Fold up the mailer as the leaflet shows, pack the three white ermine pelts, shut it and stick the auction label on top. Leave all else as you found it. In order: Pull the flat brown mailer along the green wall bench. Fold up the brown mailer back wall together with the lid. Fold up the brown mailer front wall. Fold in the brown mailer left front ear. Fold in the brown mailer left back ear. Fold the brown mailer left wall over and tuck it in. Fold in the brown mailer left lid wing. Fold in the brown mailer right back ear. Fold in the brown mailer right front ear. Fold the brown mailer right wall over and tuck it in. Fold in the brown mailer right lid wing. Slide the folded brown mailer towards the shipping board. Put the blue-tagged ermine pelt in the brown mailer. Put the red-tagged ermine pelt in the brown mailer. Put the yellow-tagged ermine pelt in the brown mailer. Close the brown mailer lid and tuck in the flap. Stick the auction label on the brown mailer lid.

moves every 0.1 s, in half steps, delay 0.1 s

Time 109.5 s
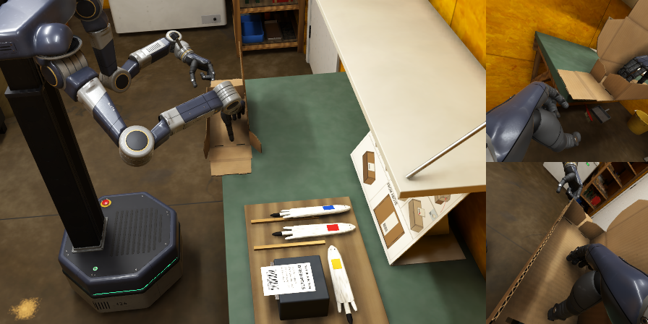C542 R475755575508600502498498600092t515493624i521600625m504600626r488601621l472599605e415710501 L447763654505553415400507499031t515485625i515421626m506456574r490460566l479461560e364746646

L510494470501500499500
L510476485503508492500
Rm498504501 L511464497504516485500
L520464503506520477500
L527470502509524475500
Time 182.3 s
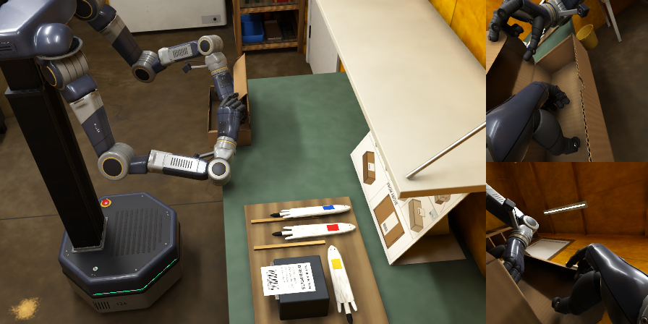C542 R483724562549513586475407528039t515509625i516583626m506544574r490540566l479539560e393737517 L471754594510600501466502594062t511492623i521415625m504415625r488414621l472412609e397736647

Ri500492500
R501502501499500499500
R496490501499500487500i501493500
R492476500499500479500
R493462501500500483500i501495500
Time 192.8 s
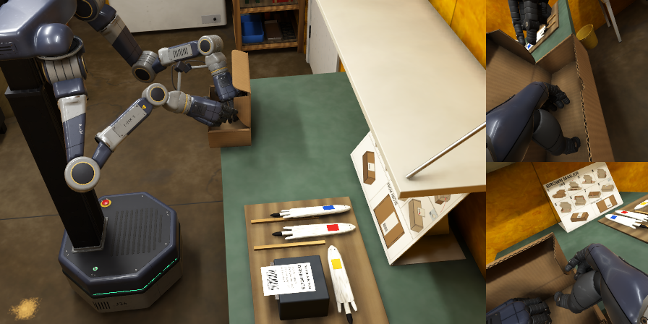C542 R473726557551557565579500438026t515518624i515576626m506544575r490540566l479539559e375723489 L471754594510600501466502594062t512492623i521415625m504415625r488414621l472412609e398736647

R506498419e451452455
R503500417496494504500e459424443
R498500426491486511500t500499500i500501500e476390432
R495498443488478514500e494364433
R494496462486474514500e509352446
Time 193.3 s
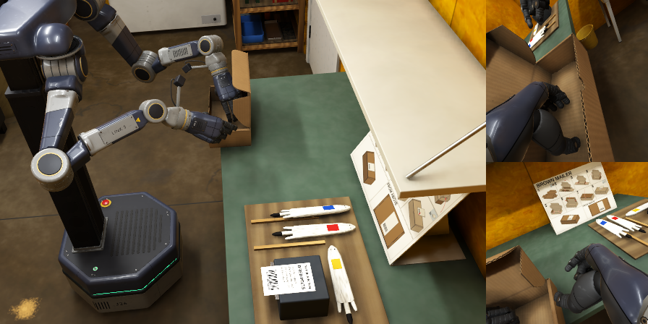C542 R472726538538565566586502449027t515518624i515576625m506544575r490540566l479539559e366698473 L471754594510600501466502594062t511492623i521415625m504415625r488414621l472412609e397736647

R492496474484472515500t500499500i500501500e520348464
R492496477486472517500e530340482 Le486508503
R492496477486474517500t500499500i500501500e528356498
R493494476486476514500e517414506
R493496476486476514500t500499500i500501500
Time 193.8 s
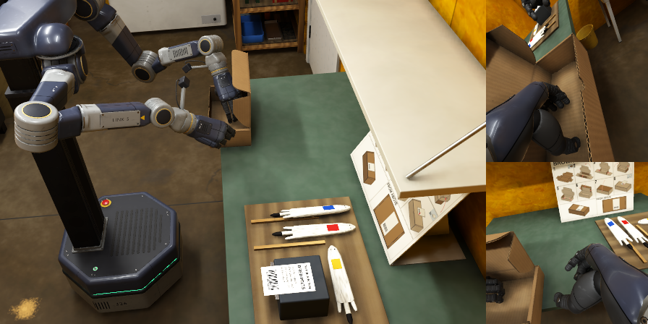C542 R469726530512578561595509470028t515517624i515577625m506544575r490540566l479539559e373662469 L471754594510600501466502594062t512492623i521415625m504415625r488414621l472412609e397736647

R492498480487472515500
R493498487490478513500
R494498497496488507500
hold
hold
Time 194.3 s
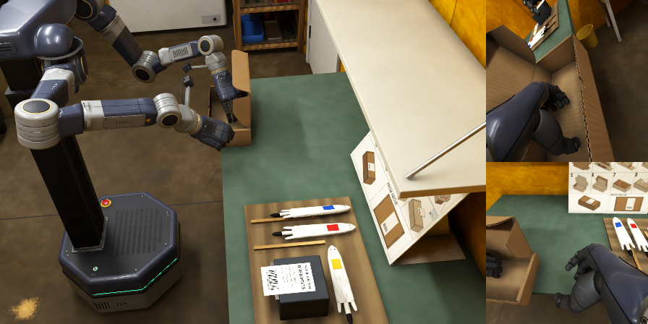C542 R467726527498582558597515482029t515516624i515578625m506544575r490540566l479539559e373664469 L471754594510600501466502594062t511492623i521415625m504415625r488414621l472412609e397736647

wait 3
R500500503
hold
hold
R500500503t500499500i500502500
Rt500493501i500508501
Rt500483501i500518501
Rt500477500i500522499
Rt500478498i500519497
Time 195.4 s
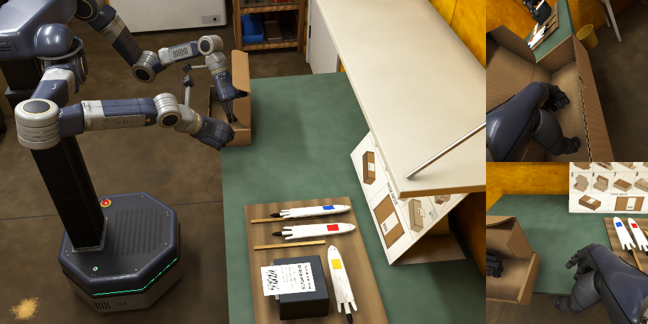C542 R467726528498582558597515482047t515505625i515591627m506544575r490540566l479539559e374664469 L471754594510600501466502594062t512492623i521415625m504415625r488414621l472412609e397736647

hold
hold
hold
hold
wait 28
R500498500493498498500t500502501i500498501 L496510504t504497501i500503500m500503500r500503500l500503500
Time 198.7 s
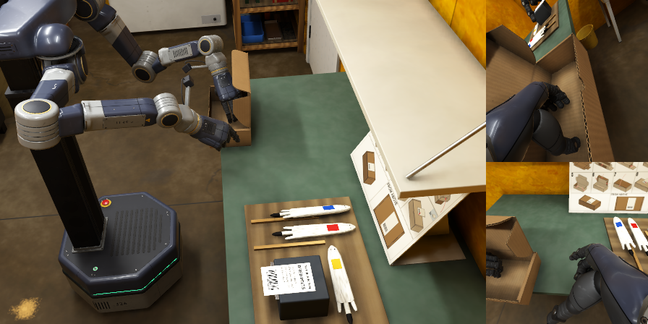C542 R467726528498582558597515482072t515488623i515605624m506544575r490540566l479539559e374664469 L471754594510600501466502594062t512492623i521415625m504415625r488414621l472412609e397736647

R499496499486496497500t500505502i500495502 L496498504497502500500t504489501i500507500m500505500r500505500l500505500
R497496497483494497500 L499494501499504493500t504478498i500513499m500507499
R493494496483492497500t500503501i500495501e508470506 L500494497499504487500t504465493i500518498m500510498r500505500l500505500
R493494496484492498500t500504501i500497501m500500499 L500496494499506484500t503466490i499519497m500513498
R494496497487494498500t500501500i500501500 L501500496500506486500t500512502i500495501m500500501
